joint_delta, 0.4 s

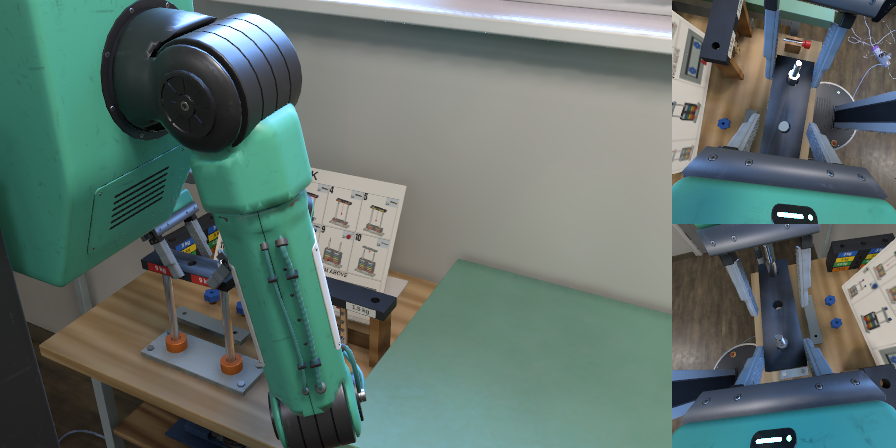R joints 2 11 -35 110 41 -78 130, 396 39 234, 2 64 -77, 100 -2 0, 56. L joints 17 43 -52 116 58 -68 -40, 399 119 234, -1 -48 -87, -100 2 0, 70. Torso joints 913. Base. Camera -443 -647 920, 77 42 -48, 48 -88 -1

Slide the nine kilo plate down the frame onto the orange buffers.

R501501500502506499496490 L466561540494576550422500
